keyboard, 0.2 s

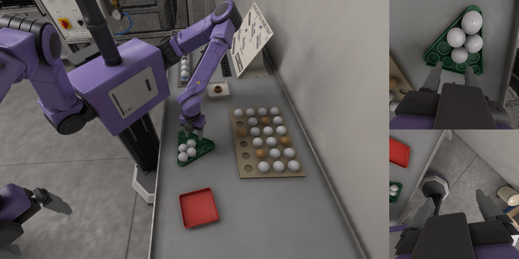R -341 399 66, 0 100 0, -67 0 -75, 94. L -45 661 471, 0 100 0, -93 0 36, 52. Base. Camera 1623, -5 80 60, 100 7 0

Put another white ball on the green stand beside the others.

L> d30 w23 q8
